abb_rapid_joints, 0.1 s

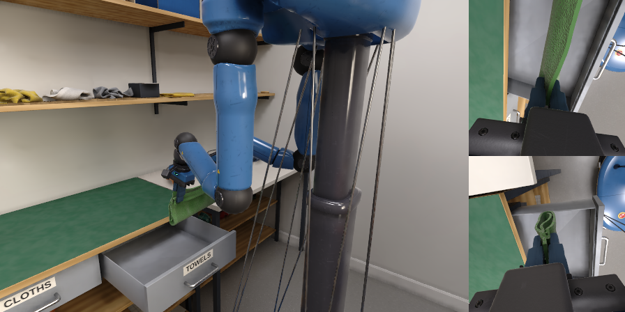R joints -20 -7 119 -5 -99 109, 414 -111 963, 24 0 -97, -97 0 -24, 11. L joints -20 -7 119 -5 -99 -72, 415 117 963, 24 0 -97, -97 1 -24, 9. Torso joints 796. Base. Camera -352 765 1383, 59 -77 -25, -79 -61 1
T_ROB_R: MoveAbsJ [-20.3,-7.2,119.2,-4.8,-99.0,109.2], vmax, fine, tool0;
T_ROB_R: g_MoveTo 10.6;
T_ROB_L: MoveAbsJ [-19.6,-7.2,119.2,-4.8,-99.0,-72.1], vmax, fine, tool0;
T_ROB_L: g_MoveTo 9.3;
Set_torso [795.7];
Set_base [0.0,0.0,0.0];

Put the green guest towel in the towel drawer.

T_ROB_R: MoveAbsJ [-20.1,-7.3,119.3,-4.8,-99.0,109.4], vmax, fine, tool0;
T_ROB_R: g_MoveTo 6.2;
T_ROB_L: MoveAbsJ [-19.8,-7.2,119.3,-5.0,-99.0,-72.2], vmax, fine, tool0;
T_ROB_L: g_MoveTo 6.1;
Set_base [-2.8,40.8,0.0];
